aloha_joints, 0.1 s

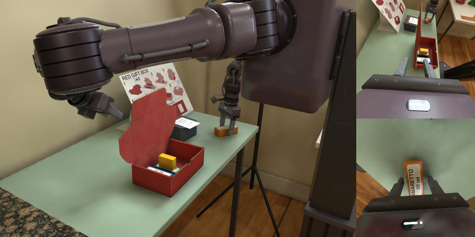R joints 71 64 -118 76 -41 5 45, 424 -447 25, 5 8 -100, 87 -50 0, 64. L joints 77 66 -90 97 -48 34 45, 499 174 280, 4 -77 -64, -99 -10 6, 40. Torso joints 848. Base. Camera -161 763 632, 53 -75 -39, -81 -58 1
[1.345, 1.145, -1.570, 1.687, -0.840, 0.598, 0.792, 0.37, 1.247, 1.122, -2.064, 1.333, -0.707, 0.093, 0.791, 0.59, 0.848, 0.000, 0.000, 0.000]

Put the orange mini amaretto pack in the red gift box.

[1.345, 1.145, -1.570, 1.687, -0.840, 0.598, 0.792, 0.37, 1.240, 1.116, -2.063, 1.325, -0.703, 0.095, 0.792, 0.59, 0.848, 0.000, 0.000, 0.000]
